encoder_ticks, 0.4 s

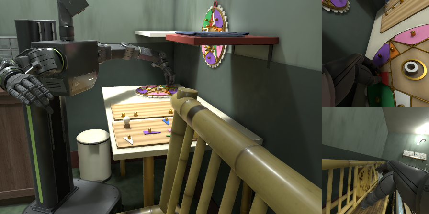R joints 114 125 -96 122 52 -37 61, 390 -575 259, 72 1 -69, 53 -65 54, 81, tips 13 -10 103, 18 89 104, 3 90 105, -11 90 102, -24 88 86. L joints 90 88 -111 38 146 -73 -90, 341 703 51, 0 0 -100, -89 46 0, 5, tips 12 -30 105, 20 -48 106, 5 -46 106, -8 -34 52, -18 -33 47. Torso joints 576. Base. Camera 815 -1084 437, -27 92 -29, 96 29 1
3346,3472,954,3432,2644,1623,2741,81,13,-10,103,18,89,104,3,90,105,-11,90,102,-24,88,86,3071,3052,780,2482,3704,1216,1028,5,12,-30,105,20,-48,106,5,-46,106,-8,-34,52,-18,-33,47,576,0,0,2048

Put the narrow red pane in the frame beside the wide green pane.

3346,3472,954,3432,2644,1623,2741,81,13,-10,103,18,89,104,3,90,105,-11,90,102,-24,88,86,3034,3046,760,2486,3757,1258,1025,0,13,-35,104,20,-45,105,5,-45,105,-8,-35,52,-18,-33,47,576,0,0,2048
